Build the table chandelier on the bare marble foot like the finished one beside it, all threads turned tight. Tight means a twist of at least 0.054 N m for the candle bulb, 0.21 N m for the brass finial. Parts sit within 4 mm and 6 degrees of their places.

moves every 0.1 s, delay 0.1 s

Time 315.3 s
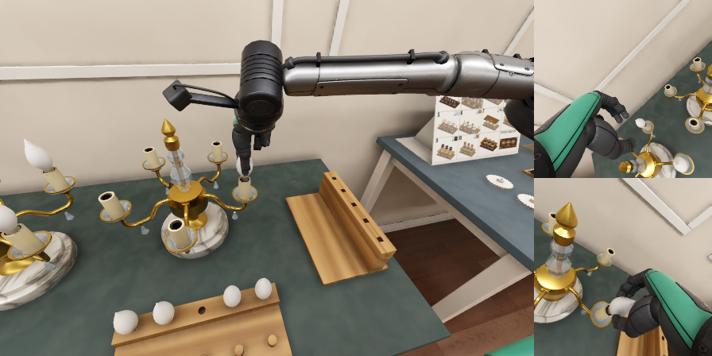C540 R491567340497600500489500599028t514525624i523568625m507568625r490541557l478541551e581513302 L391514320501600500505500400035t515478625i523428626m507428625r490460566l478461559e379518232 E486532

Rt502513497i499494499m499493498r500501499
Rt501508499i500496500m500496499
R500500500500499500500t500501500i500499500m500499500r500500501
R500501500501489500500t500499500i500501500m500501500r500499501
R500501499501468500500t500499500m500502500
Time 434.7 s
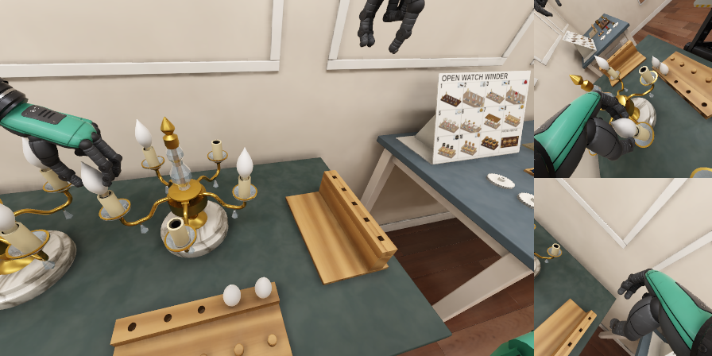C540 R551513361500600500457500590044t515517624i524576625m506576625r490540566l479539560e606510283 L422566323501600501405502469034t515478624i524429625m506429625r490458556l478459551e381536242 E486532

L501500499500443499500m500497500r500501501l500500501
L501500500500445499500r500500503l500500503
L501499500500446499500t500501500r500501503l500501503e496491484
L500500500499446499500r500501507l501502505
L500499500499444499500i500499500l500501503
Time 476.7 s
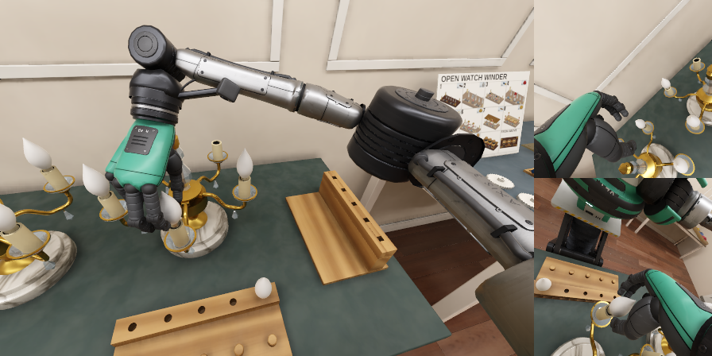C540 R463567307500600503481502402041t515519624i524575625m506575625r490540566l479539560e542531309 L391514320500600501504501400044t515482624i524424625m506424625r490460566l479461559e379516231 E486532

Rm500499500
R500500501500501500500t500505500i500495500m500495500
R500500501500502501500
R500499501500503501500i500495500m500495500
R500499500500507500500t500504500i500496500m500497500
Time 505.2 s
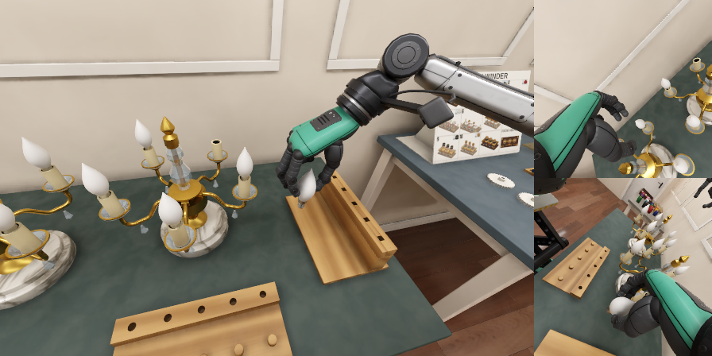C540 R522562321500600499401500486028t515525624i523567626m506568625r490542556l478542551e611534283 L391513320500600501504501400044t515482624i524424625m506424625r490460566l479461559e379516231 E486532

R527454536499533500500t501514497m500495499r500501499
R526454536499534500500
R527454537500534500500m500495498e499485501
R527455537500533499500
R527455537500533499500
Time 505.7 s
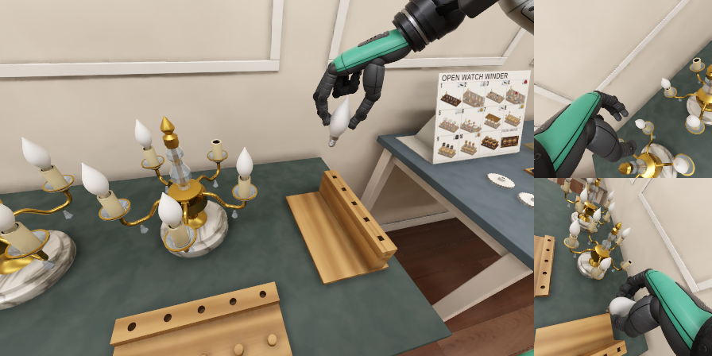C540 R534540338499600498408500539028t515525624i524567626m506568625r490543556l478542551e613528280 L391513320500600501504501400044t515482624i524424625m506424625r490460566l479461559e379516231 E486532

R526456536500534500500
R525458535501533500500
R521465530501527500500
R516473523501521499500
R511482516500515499500
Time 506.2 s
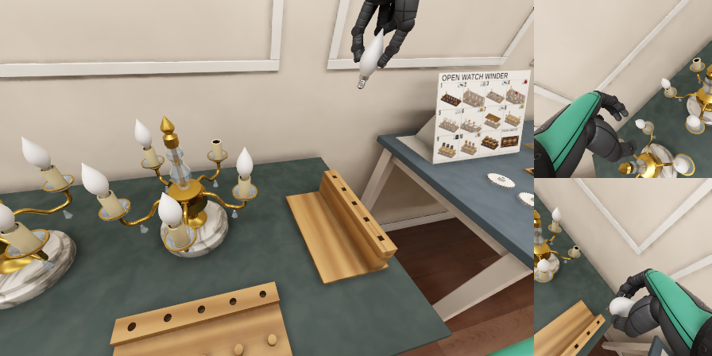C540 R548517357497600499446500584028t515525624i524567626m507568625r490543556l478542551e607520285 L391513320500600501504501400044t515482624i524424625m506424625r490460566l479461559e379516231 E486532

R507488510500510499500
R504494505
hold
R500500500501500500500
hold
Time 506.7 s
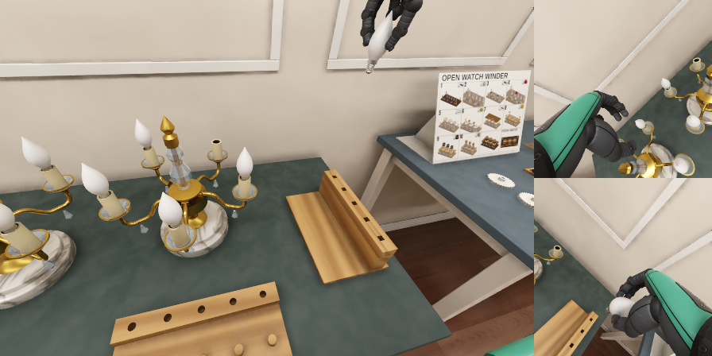C540 R551513361498600499457500590028t515525624i524567626m507568625r490543556l478542551e604516287 L391513320500600501504501400044t515482624i524424625m506424625r490460566l479461559e379516231 E486532

hold
B500500501
B498504510
B495511527
L498500498500500500500 B491519546
B488524558
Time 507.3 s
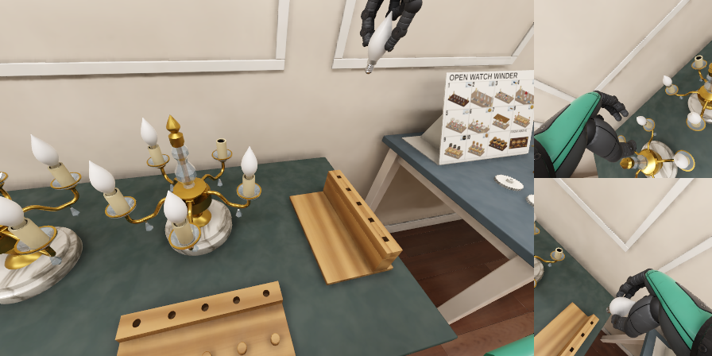C540 R551514361497600499457499590028t515525624i524567626m507568625r490543556l478542551e603517286 L391513320500600500504500400044t515482624i524424625m506424625r490460566l479461559e378516230 E486532

B486526563
B487525559
B490520549
B494512532
B497505516
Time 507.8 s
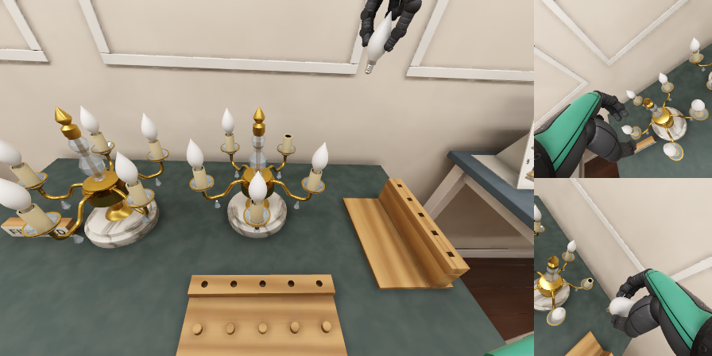C540 R551513361498600500457499590028t515525624i524567626m507568625r490543556l478542551e605517288 L391513320501600501504501400044t515482624i524424625m506424625r490460566l479461559e380516231 E486532

B499505515
B500511529
B499518548
R492497497500500499500 B497523560
B496524564
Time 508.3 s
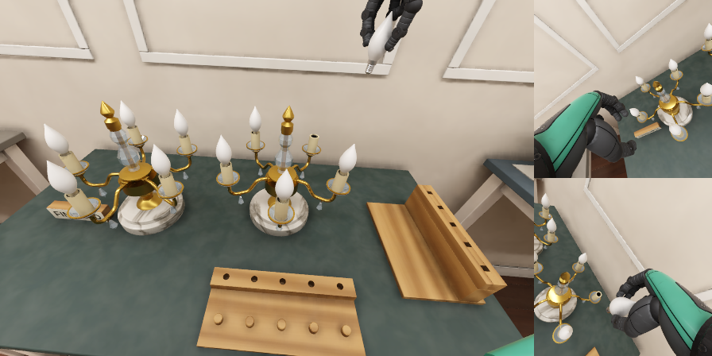C540 R551514361497600499457499590028t515525624i524567626m507568625r490543556l478542551e602517286 L392513320499600500504500400044t515482624i524424625m506424625r490460566l479461559e377516230 E486532

B497522558
R504499499 B498516546
B499509528
hold
hold
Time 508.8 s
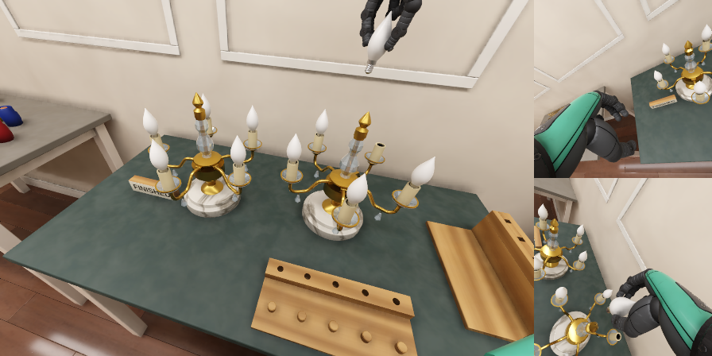C540 R551513361498600499457500590028t515525624i524567626m507568625r490543556l478542551e605517288 L391513320501600501504501400044t515482624i524424625m506424625r490460566l479461559e380516231 E486532

hold
hold
hold
R503505502500497500500
R510513505500494500500
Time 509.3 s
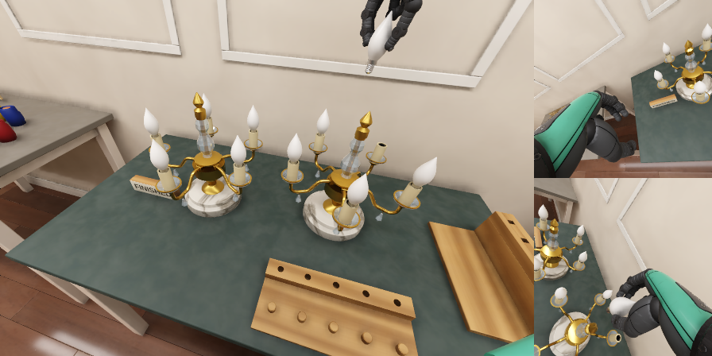C540 R551513361498600499457500590028t515525624i524567626m507568625r490543556l478542551e604517287 L391513320500600501504501400044t515482624i524424625m506424625r490460566l479461559e379516231 E486532

R519523510500490500500
R525530513500487500500
R530538516500484500500
R532543517500481500500
R534546518501480500500
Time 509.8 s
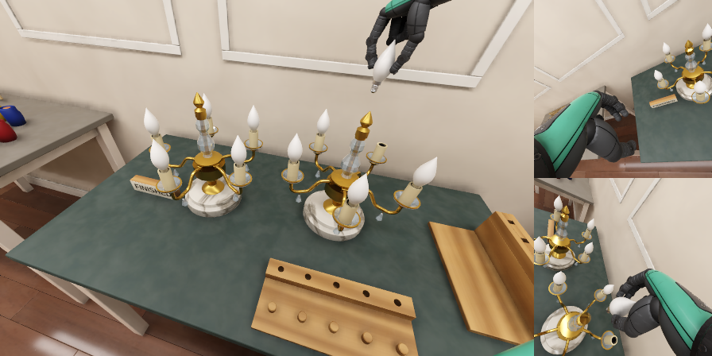C540 R559523365498600499443500582028t515525624i524567626m507568625r490543556l478542551e608523285 L391513320500600501504501400044t515482624i524424625m506424625r490460566l479461559e379516231 E486532

R535545519501480500500
R535544518501480500500
R532542517501481500500
R526535514501485500500e489503513
R519526511500488499500
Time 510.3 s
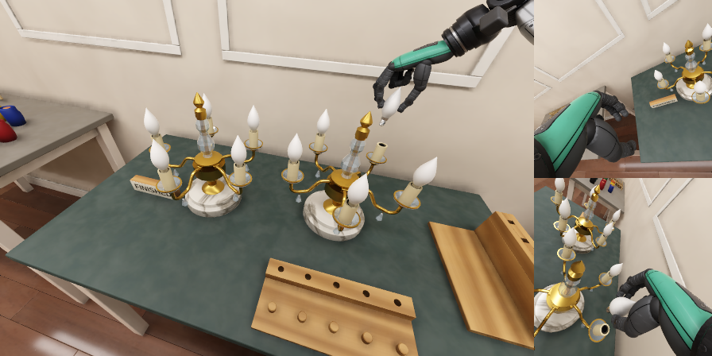C540 R577547374498600499418499558028t515525624i524567626m507568625r490543556l478542551e607530287 L391513320500600501504501400044t515482624i524424625m506424625r490460566l479461559e379516231 E486532

R513516507501492499500
R508511504501495499500
R505505502500497500500
hold
hold
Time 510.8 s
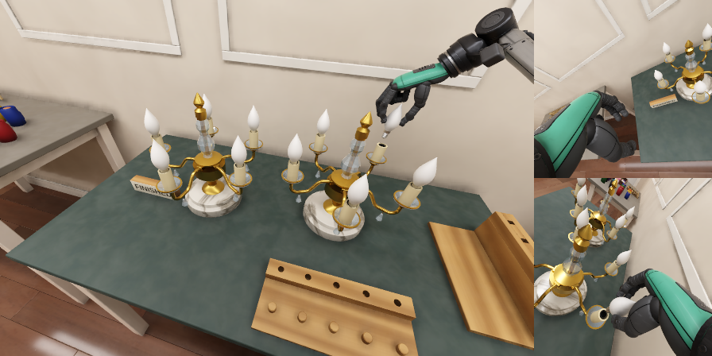C540 R585558379498600498410499543028t515525624i524567626m507568625r490543556l478542551e602530292 L391513320500600501504501400044t515482624i524424625m506424625r490460566l479461559e379516231 E486532

hold
hold
hold
R501499501
hold
hold
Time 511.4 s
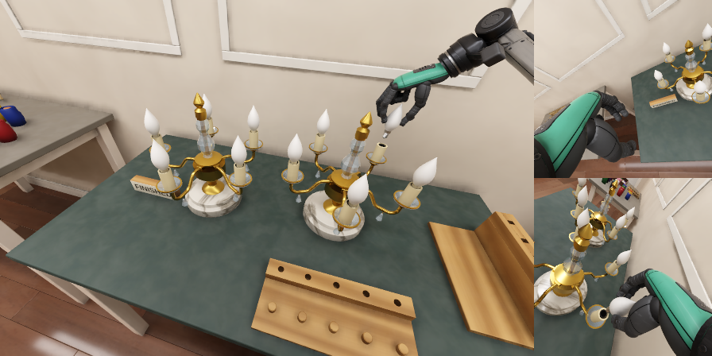C540 R585558379498600498410499543028t515525624i524567626m507568625r490543556l478542551e601530293 L391513320500600501504501400044t515482624i524424625m506424625r490460566l479461559e379516231 E486532

hold
R501506500499500498500
R501512500497500496500
R500512500
R500508500
R501507499
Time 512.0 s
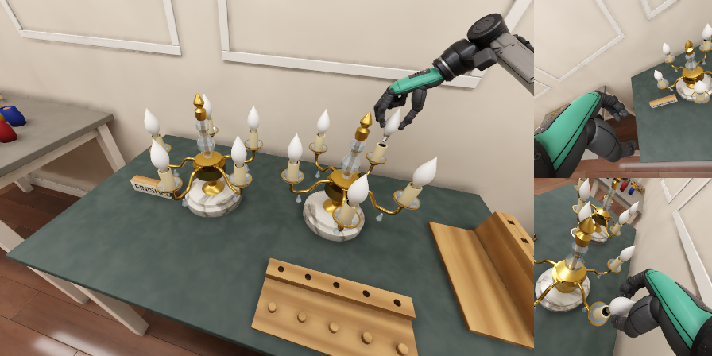C540 R585562379502600495410504542028t515525624i524567626m507568625r490543556l478542551e600531294 L391513320500600501504501400044t515482624i524424625m506424625r490460566l479461559e379516231 E486532

R501507499
R500507499
R499506500
R499504500
R500502500
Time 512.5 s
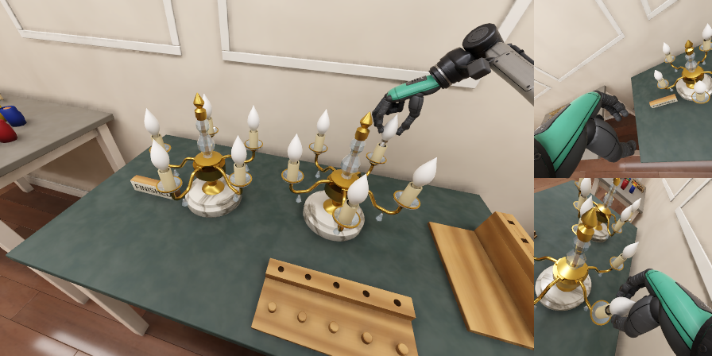C540 R586565379502600495410504543028t515525624i524567626m507568625r490543556l478542551e601532293 L391513320500600501504501400044t515482624i524424625m506424625r490460566l479461559e379516231 E486532

hold
hold
R500499500499519499500
R500500500499539499500
R501500499499548499500
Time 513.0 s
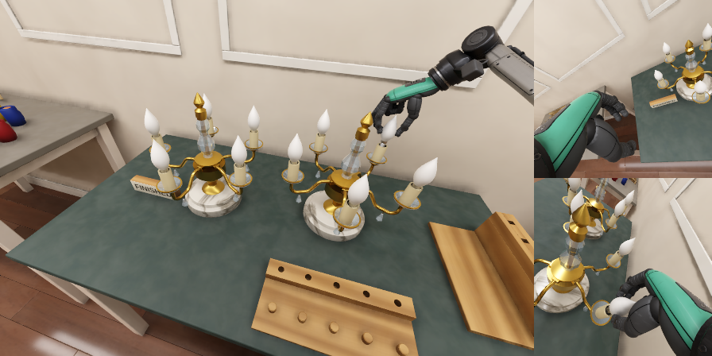C540 R586566379502600494418505557028t515525624i524567626m507568625r490543556l478542551e604533291 L391513320500600500504500400044t515482624i524424625m506424625r490460566l479461559e379516230 E486532

R500499498500549499500
R499500499499549499500e515497481
R499500500499549500500
R499500501499549500500t503514497i499491498
R499500501499549499500
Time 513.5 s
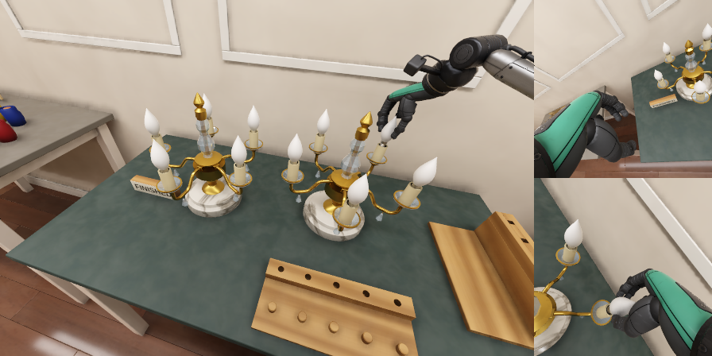C540 R585566379499600493490507599028t515525624i524567626m507568625r490543556l478542551e614533279 L391513320500600501504501400044t515482624i524424625m506424625r490460566l479461559e379516231 E486532

R499500501499550499500e489496514
R499500500499550499500
R499499500499549499500
R499500500498546499500e476494525
R499500500499530499500
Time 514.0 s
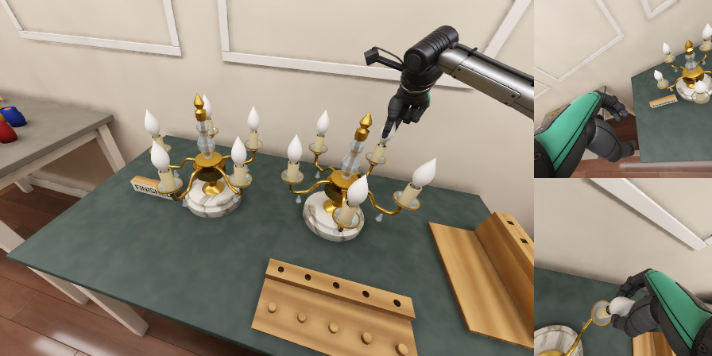C540 R585566379495600495563507577028t516525624i524567626m507568625r490543556l478542551e608532286 L391514320500600501504501400044t515482624i524424625m506424625r490460566l479461559e379516231 E486532

R500499500499513499500
hold
hold
R500500499500499500500t501511498i499493499m500496499
R499500500500497500500t500504500i500498500m500499500
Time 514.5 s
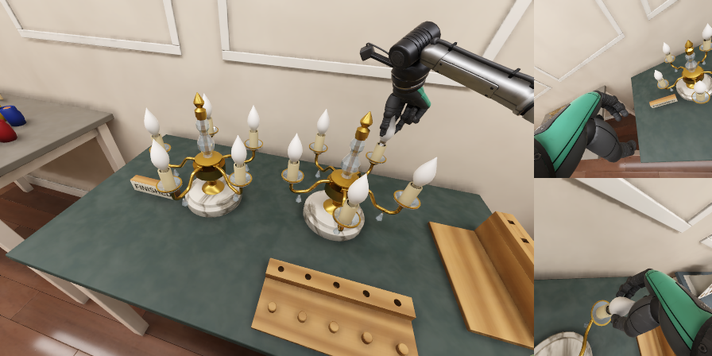C540 R585566379495600496582507557028t516525624i524567626m507568625r490543556l478542551e604530290 L391513320500600501504501400044t515482624i524424625m506424625r490460566l479461559e379516231 E486532

Rt500499500i500501500m500501500
R500500500499497500500t500499500m500501500
Rt500498500i500501500m500502500
Rt500498500i500502500m500502500
Rt500495500i500507500m500505500r500499501l500499501
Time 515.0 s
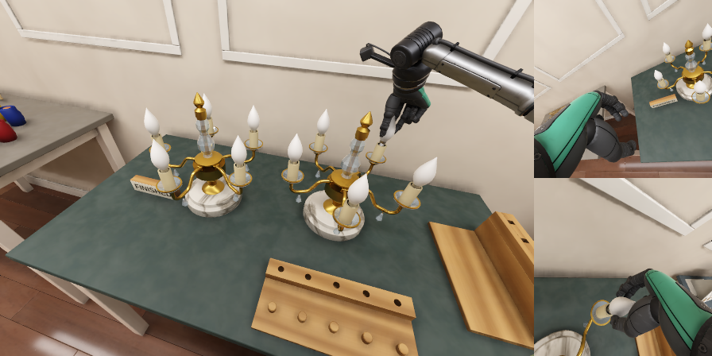C540 R585566379495600495579507561033t516522625i524570626m507570625r490543556l478542551e604530290 L391513320500600501504501400044t515482624i524424625m506424625r490460566l479461559e379516231 E486532

Rt500497500i500505499m500503500r500499502
Rm500502500r500498506l501498505
R500499499501500500500t499500500r500499504l501499503
R499499499502500499500l501499505
R499500499503496498500r500500502l500499504
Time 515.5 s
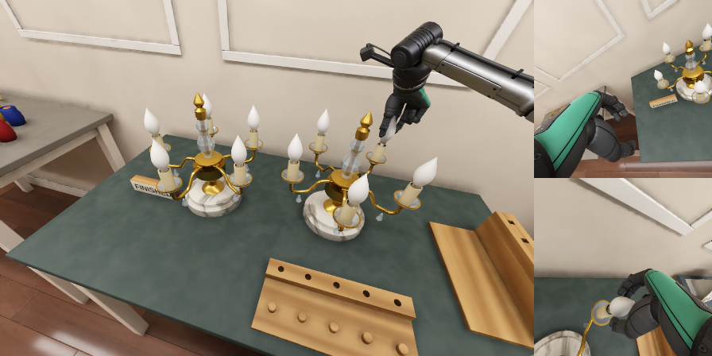C540 R585566379495600495579507561040t516519625i524575625m507574625r490541561l479540555e605530290 L391513320500600501504501400044t515482624i524424625m506424625r490460566l479461559e379516231 E486532

R500500499503477498500l500499504
R501500499502457500500r500500502l500500502
R502499498502445501500r500500502
R501499498502442501500r500500502
R501498499502443501500r500500502
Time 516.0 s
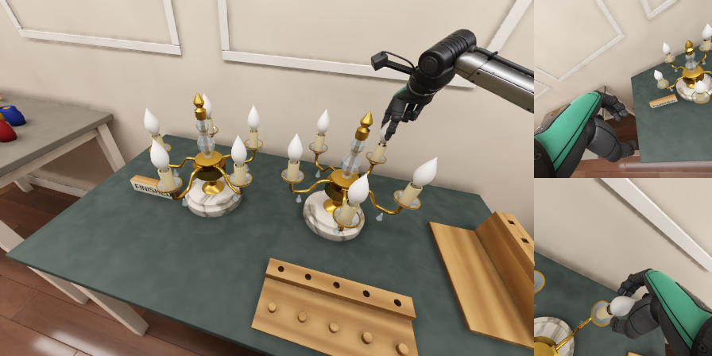C540 R585566379498600497531503595040t515519625i524575625m507574625r490541564l478539559e612532281 L391513320500600501504501400044t515482624i524424625m506424625r490460566l479461559e379516231 E486532

R500499500502444502500
R501499501502444502500r500500501e498498502
R502499500502445502500
R501497501503446502500
R500499500502447501500
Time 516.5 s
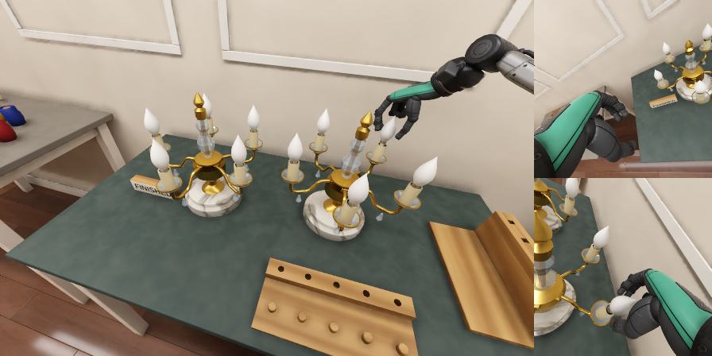C540 R586566378498600497438501578040t515519625i524575625m507574625r490541566l478539559e614533280 L391513320500600501504501400044t515482624i524424625m506424625r490460566l479461559e379516231 E486532

R500499500502460501500
R499499500501480501500
hold
hold
hold
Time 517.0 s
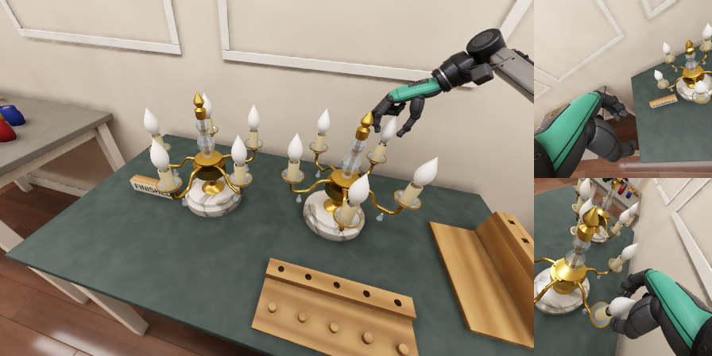C540 R585566378497600498410498543040t515519625i524575625m507574625r490541566l478539559e604532291 L391513320500600501504501400044t515482624i524424625m506424625r490460566l479461559e379516231 E486532

hold
hold
R500501500
hold
hold
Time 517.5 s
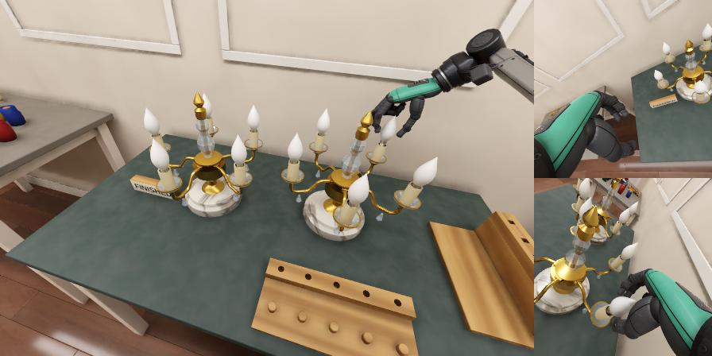C540 R585566378498600498410499543040t515519625i524575625m507574625r490541566l478539559e604532291 L391513320500600501504501400044t515482624i524424625m506424625r490460566l479461559e379516231 E486532

Rt500502500
Rt500506500i500495500m499495500
R500499501499501499500
R500499501499503499500t500505500i500495500m500495500
R499499500500507500500t500502499i499500500m500499500
R500500499500523500500t500507498i499498499m500498499r500500499l501500499
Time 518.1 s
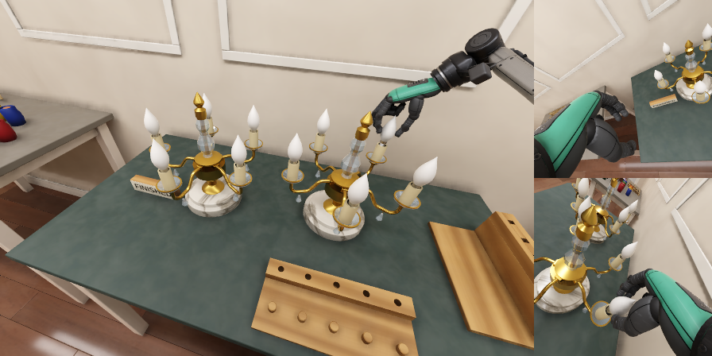C540 R586566379499600497410500545031t515524625i524570625m506570625r490541566l478539559e603532291 L391513320500600501504501400044t515482624i524424625m506424625r490460566l479461559e379516231 E486532

R500500499499542499500t501513497i499496499m500496498r500500497l501500497
R500500499499553499500t502514497i499494499m500494498
R499499500499555499500r500500497l501500497
R498500500499555500500i499493499m500493498r500500497
R498500501499555500500t501513497l500500498
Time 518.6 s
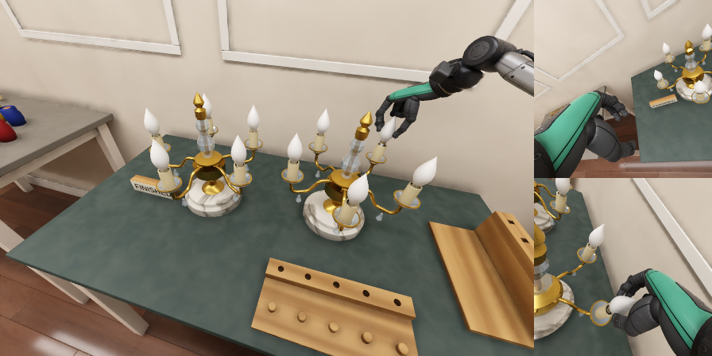C540 R586566379499600497460502591028t515527624i523570625m506569625r490540562l479539556e614533279 L391513320500600501504501400044t515482624i524424625m506424625r490460566l479461559e379516231 E486532

R499500501499556499500r500500497l500500498e494493509
R499500501498557499500
R500500501498558499500r500501497l500501498
R500501502498557498500
R500500501499542498500
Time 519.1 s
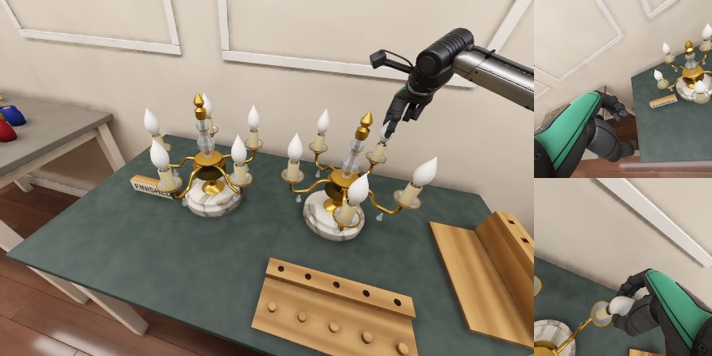C540 R585566379497600498545503589028t515526624i523569625m506569625r490540559l479539554e611531283 L391513320500600501504501400044t515482624i524424625m506424625r490460566l479461559e379516231 E486532

R500500501499520499500t502512497i500496499m499495499r499501499l500501499
Rm499496499
R502500500499501500500t503511497m500496499r500501499l500501499
Ri500497499r500501499l500501499
Rt502510498m500497499
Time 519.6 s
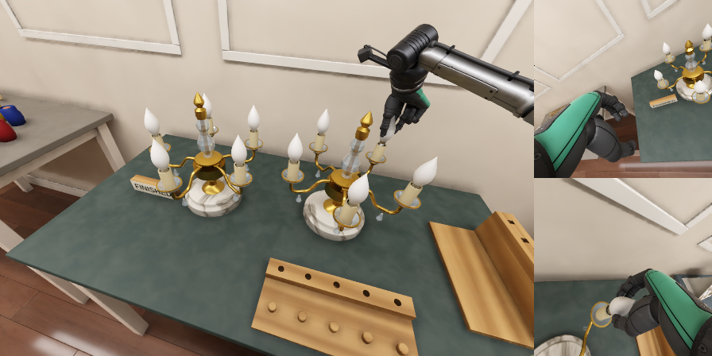C540 R585566379498600498581503558028t514525624i524568625m506568625r490542557l478541551e605530290 L391513320500600501504501400044t515482624i524424625m506424625r490460566l479461559e379516231 E486532

R500501500499499500500t501505500i500499500m500499500
R501501500498498500500t499500500i500501500m499500500r500499501l500499501
R501501500498482500500t500499500i500501500m500501500
R500501499499461501500t500499500i500502500m500502500
R501501498501446502500t500498500i500503500m500503500
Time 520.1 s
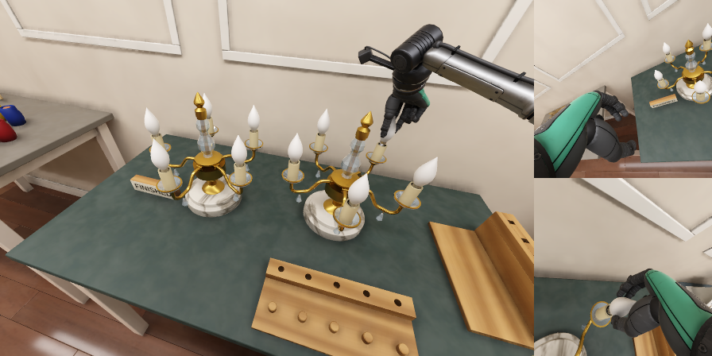C540 R585566379499600497576503565031t514523625i524569625m506569625r490542557l478541552e606531289 L391513320500600501504501400044t515482624i524424625m506424625r490460566l479461559e379516231 E486532

R501500498501442502500t500497500i500504500m500504500e524502470
R501499498502442502500t500496500m500504500r500499502l501499503
R500498499502443502500i500502500r500499506
R501499500501444502500
R501499501501444503500r500499503l501498503
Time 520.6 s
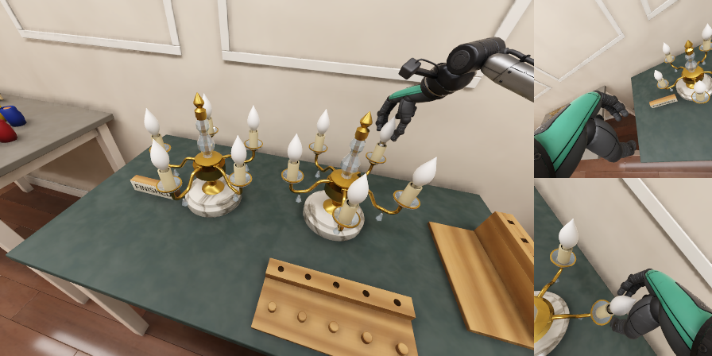C540 R585567379500600496479504598040t515519625i524574625m506574625r490540561l478540555e615533278 L391513320500600501504501400044t515482624i524424625m506424625r490460566l479461559e379516231 E486532

R500499501501445503500r500500502l501498503
R500499500502448503500m501500500r500500502
R499499500502455502500r500500502
R499499500501473501500r500500502l500501501
hold
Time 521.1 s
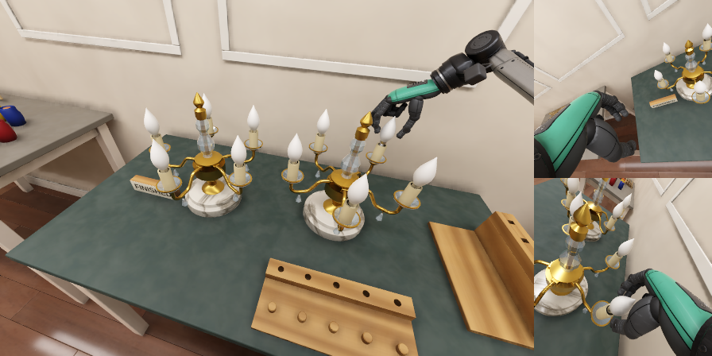C540 R586566379498600496414500551041t515519625i524574625m506574625r490540565l479538558e605533290 L391513320500600501504501400044t515482624i524424625m506424625r490460566l479461559e379516231 E486532

Rl500501501
Rl500500501
R501500499500500500500l500500501
Rt500502500m500499500
R500500500501500500500t500506500i500496500m500495500
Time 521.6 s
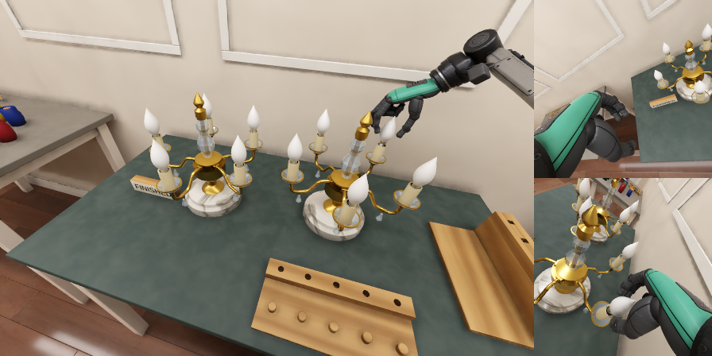C540 R585566379498600496410500543041t515519625i524574625m507574625r490540566l479539559e602533292 L391513320500600501504501400044t515482624i524424625m506424625r490460566l479461559e379516231 E486532

R501499500501501500500
R501499499501502500500t500505500i500496500m500495500
R500499499501504500500t500501500i500501501m500499500
R500500500500518500500t501506499i500499500m500498499r500500499l500500499e518499483
R500500500499537499500t501508498i499498499m500497499r500500497l501500497
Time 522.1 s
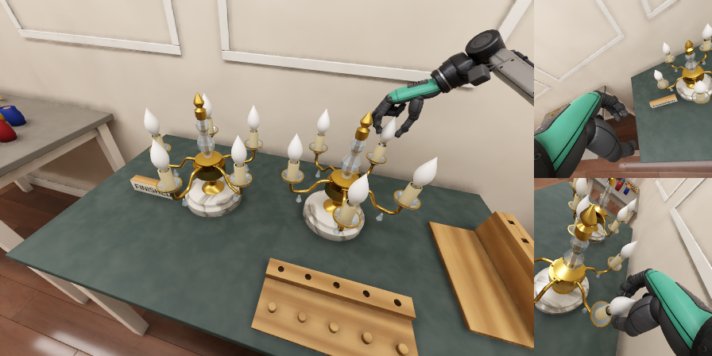C540 R585566379498600498412500548032t514524625i524571626m507570626r490540566l479539559e604533290 L391513320500600501504501400044t515482624i524424625m506424625r490460566l479461559e379516231 E486532

R500500499499550499500t501507498
R499500499499555500500t501507498i500497499m499496499r500500497l501501497
R499500499499555500500t501509498i500496499m499495498r500500497
R498500500499555500500t501510498i500495499r500500497l500500498
R499500501499556499500t501512497i499494499m500494498r500500497l500500498
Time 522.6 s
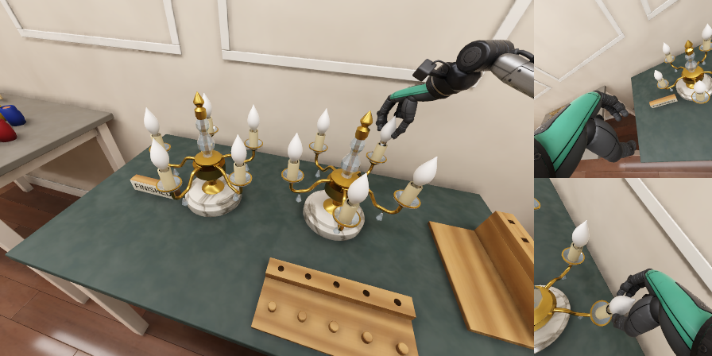C540 R586566379499600497472502596029t515526624i524570625m506569625r490540562l479540555e615533277 L391513320500600501504501400044t515482624i524424625m506424625r490460566l479461559e379516231 E486532

R499500501499557499500r500500497l500500498e488495517
R500500502498558499500t501513497m500493498l500501498
R500500502498558499500r500501498
R500500501499548499500e474494528
R500500501499527499500m500495498l500501499
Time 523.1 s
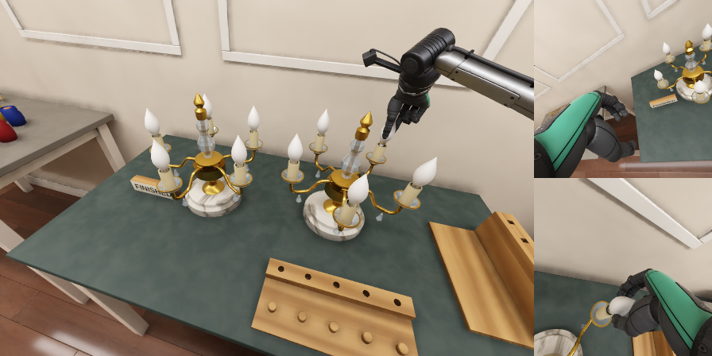C540 R585567379497600498572503569028t514526624i523569625m506568625r491540558l479540552e609532286 L391513320500600501504501400044t515482624i524424625m506424625r490460566l479461559e379516231 E486532

Rr499501499
hold
hold
R501500500499499499500t501508498i500498499m500497499
R501500501498494499500t500501500i500499500m500499500
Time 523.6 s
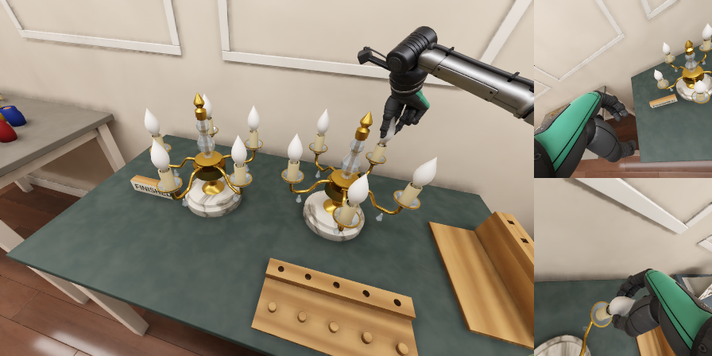C540 R585567379498600499581502558028t514526624i523569625m506568625r490541557l478541551e605530290 L391513320500600501504501400044t515482624i524424625m506424625r490460566l479461559e379516231 E486532

R501500500498476500500t500499500i500501500m500501500
R501500499499456502500t500499500i500502500m500502500
R501500498501444502500t500499500i500503500m500503500
R501500498501441502500t500498500i500503500m500503500
R501499499501442502500t500497500m500503500
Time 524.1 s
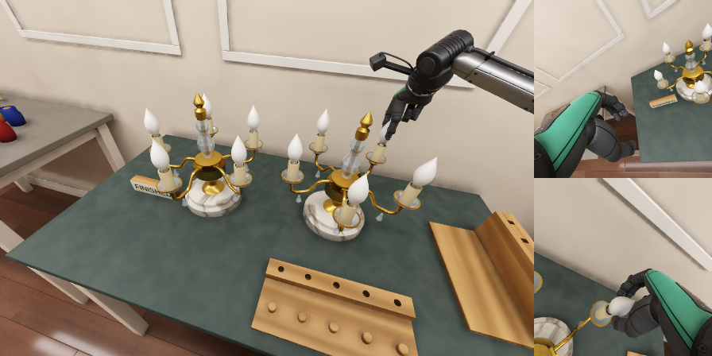C540 R585567379499600497532503595033t514523624i524571625m506571625r490541557l478541551e612532282 L391513320500600501504501400044t515482624i524424625m506424625r490460566l479461559e379516231 E486532

R500499500501444502500t500496500r500500502l500499502
R500499500501444502500t501498500i500501501m500502501r500500504l501497503e497499505
R500499500501444503500t501499500i500502501r500499503l500499505
R501498500502446503500m500501500r500499506l500499503
R500499500502448503500
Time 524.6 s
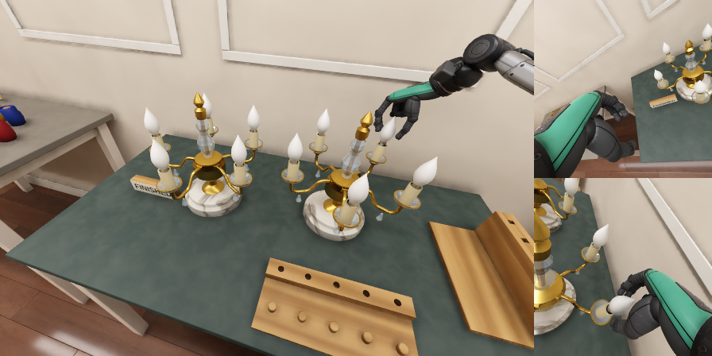C540 R586566379499600496438503579040t514519624i524574626m506574626r490541561l478539556e613533280 L391513320500600501504501400044t515482624i524424625m506424625r490460566l479461559e379516231 E486532

R499499500501459502500r500500504l501500502
R499500500500478501500
Rl501500502
Rr500500501l500500502
hold
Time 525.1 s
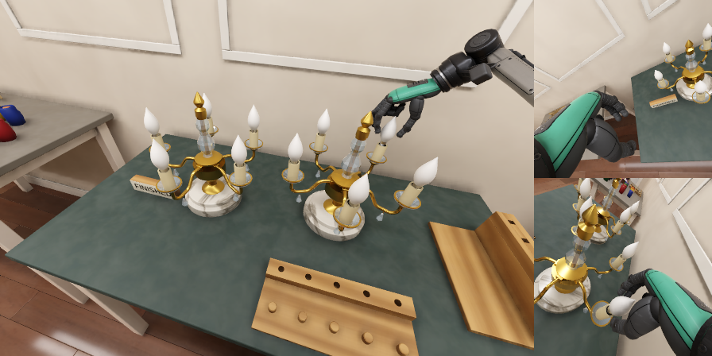C540 R586566379498600496409500542040t514519624i524574626m506574625r490540566l479539558e602532292 L391513320500600501504501400044t515482624i524424625m506424625r490460566l479461559e379516230 E486532

hold
R499500500501502500500t501503500i500496500m500498500
R498500500501503500500t501505500i500494500m500495500
R499500500501503500500t500505500i500494500
R499500500500506500500t500505500m500495500
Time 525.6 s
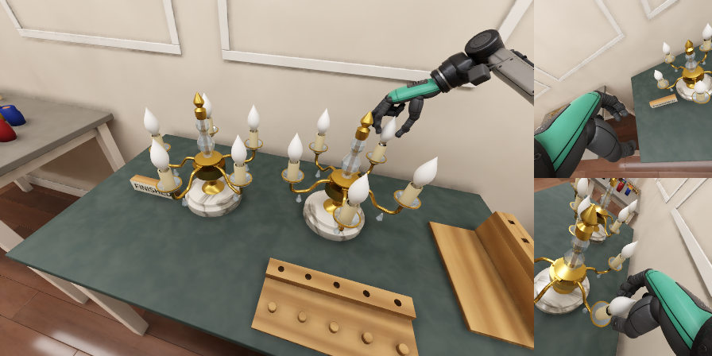C540 R585566379498600497411500545033t515523624i524570626m506571625r490540566l478539559e604533291 L391513320500600501504501400044t515482624i524424625m506424625r490460566l479461559e379516231 E486532

R500500500500523499500t500504499i500497499m500499499r500500499
R500500500499542499500t501509498i499495499m500497499r500500497l501500498
R500500499499553499500t501514496i499493498m500495498e529497465
R500500499499555500500t501513497r500500497l501501497
R499500500499555500500t501513497i499491498m500494498r500500497
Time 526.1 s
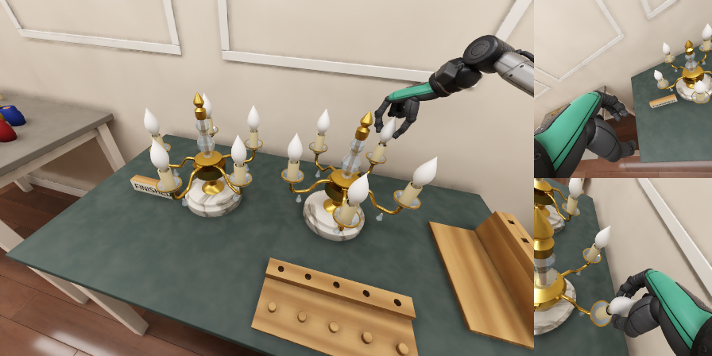C540 R585567379499600497452502587028t515526624i524568625m506569625r490540564l479539558e613533281 L391513320500600501504501400044t515482624i524424625m506424625r490460566l479461559e379516231 E486532

R499500501499555500500r500500497l501500498
R499500501499556499500t502513497r500500497l500500498
R499501501499557499500i499492498l500500498
R499501501499558499500r500501497l500500498e478494528
R500501501498558499500
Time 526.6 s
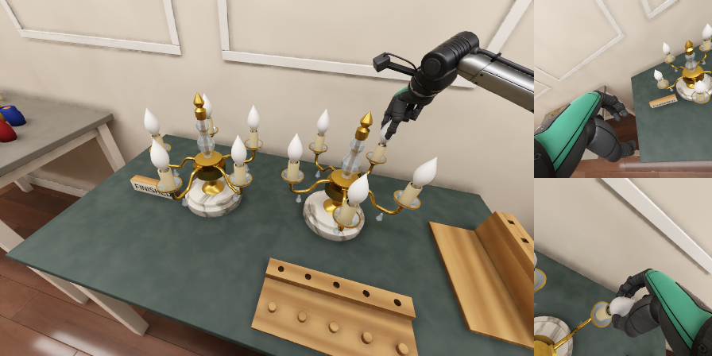C540 R585567379498600498546503589028t515525624i524567625m507568624r490540560l479540554e613532280 L391513320500600501504501400044t515482624i524424625m506424625r490460566l479461559e379516231 E486532

R500500501498542498500r500501498l500501498
R500500501499520499500
R500500500
R501500499499501500500t503513497i499493498m499495499r500501499l500501499
hold
